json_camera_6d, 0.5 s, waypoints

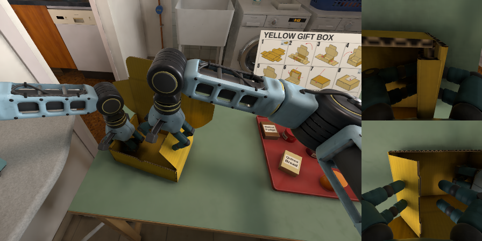R -42 56 472, -8 66 75, -94 -31 16, 50, tips 19 -33 116, 19 33 116, -19 33 116, -19 -33 116. L -190 93 591, -1 68 74, -95 -23 21, 4, tips 19 11 106, 19 -9 106, -19 -10 106, -19 10 106. Base. Head 2 47. Camera 493, 0 -68 -73
{"right": {"position": [-0.042, 0.056, 0.472], "rotation": [-0.335, 0.689, -0.642, -0.938, -0.305, 0.162], "gripper": 0.050, "thumb": [0.019, -0.033, 0.116], "index": [0.019, 0.033, 0.116], "middle": [-0.019, 0.033, 0.116], "ring": [-0.019, -0.033, 0.116]}, "left": {"position": [-0.190, 0.093, 0.591], "rotation": [-0.310, 0.698, -0.646, -0.951, -0.231, 0.206], "gripper": 0.004, "thumb": [0.019, 0.011, 0.106], "index": [0.019, -0.009, 0.106], "middle": [-0.019, -0.010, 0.106], "ring": [-0.019, 0.010, 0.106]}, "base": [0.000, 0.000, 0.000], "head": [0.038, 0.821]}

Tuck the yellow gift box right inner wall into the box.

{"right": {"position": [0.034, 0.058, 0.435], "rotation": [-0.335, 0.691, -0.641, -0.926, -0.367, 0.088], "gripper": 0.037, "thumb": [0.019, -0.028, 0.115], "index": [0.019, 0.026, 0.114], "middle": [-0.019, 0.026, 0.114], "ring": [-0.019, -0.026, 0.115]}, "left": {"position": [-0.191, 0.091, 0.588], "rotation": [-0.309, 0.701, -0.643, -0.950, -0.254, 0.180], "gripper": 0.000, "thumb": [0.019, 0.006, 0.103], "index": [0.019, 0.001, 0.096], "middle": [-0.019, 0.001, 0.097], "ring": [-0.019, -0.002, 0.094]}, "base": [0.000, 0.000, 0.000], "head": [0.038, 0.821]}
